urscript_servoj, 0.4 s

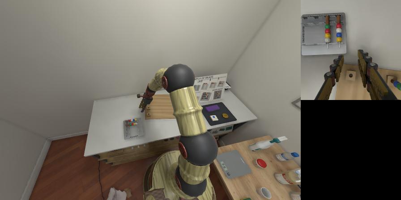R joints -5 21 28 93 32 41 69, 596 152 956, 0 35 -94, 100 1 0, 36. Torso joints 259. Base. Head -11 51. Camera 53 178 1746, 62 -12 -77, -19 -98 0
servoj([-0.0941, 0.3632, 0.4834, 1.6239, 0.5652, 0.7173, 1.2109])
rq_move(186)
set_torso([0.259])
set_base([0.000, 0.000, 0.0000])
set_head([-0.1910, 0.8817])

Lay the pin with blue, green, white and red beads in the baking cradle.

servoj([-0.2034, 0.4767, 0.3507, 1.4801, 0.0519, 0.8173, 1.7243])
